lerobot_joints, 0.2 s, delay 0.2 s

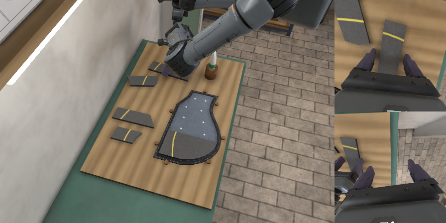R joints 21 -7 -29 74 66 -95 120, 502 -92 136, 4 3 -100, 40 -92 -2, 94. L joints 38 21 -80 80 -41 -58 -55, 445 73 35, 34 6 -94, 16 -99 0, 76. Torso joints 584. Base. Camera -109 1064 1111, 31 -55 -78, -86 -51 3
{"right_j1.pos": 20.7, "right_j2.pos": -6.8, "right_j3.pos": -28.8, "right_j4.pos": 73.6, "right_j5.pos": 65.6, "right_j6.pos": -95.4, "right_j7.pos": 120.5, "right_grip.pos": 100, "left_j1.pos": 37.8, "left_j2.pos": 21.2, "left_j3.pos": -80.5, "left_j4.pos": 79.8, "left_j5.pos": -41.3, "left_j6.pos": -58.3, "left_j7.pos": -55.2, "left_grip.pos": 81, "t1.pos": 583.8, "forward.pos": 0.0, "left.pos": 0.0, "turn_left.pos": 0.0}

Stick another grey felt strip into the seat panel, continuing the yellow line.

{"right_j1.pos": 20.7, "right_j2.pos": -6.8, "right_j3.pos": -28.9, "right_j4.pos": 73.6, "right_j5.pos": 65.6, "right_j6.pos": -95.4, "right_j7.pos": 120.5, "right_grip.pos": 100, "left_j1.pos": 37.8, "left_j2.pos": 21.2, "left_j3.pos": -80.5, "left_j4.pos": 79.8, "left_j5.pos": -41.3, "left_j6.pos": -58.3, "left_j7.pos": -55.2, "left_grip.pos": 50, "t1.pos": 583.8, "forward.pos": -0.1, "left.pos": 0.1, "turn_left.pos": 0.0}
